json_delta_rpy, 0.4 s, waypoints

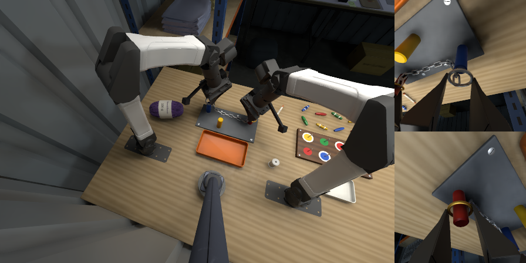R 322 -93 856, 15 26 -96, -85 53 1, 38. L 325 111 892, 23 -22 -95, 67 74 -1, 38. Camera -100 21 1426, 43 15 -89, 33 -95 0

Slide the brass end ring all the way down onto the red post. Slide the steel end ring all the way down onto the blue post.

{"right": {"position": {"x": -1.6, "y": -0.2, "z": -30.8}, "rotation": {"roll": -0.1, "pitch": -0.2, "yaw": -0.4}, "grip": 0.46}, "left": {"position": {"x": -0.2, "y": 0.1, "z": 0.1}, "rotation": {"roll": 0.1, "pitch": 0.3, "yaw": -0.2}, "grip": 0.45}}
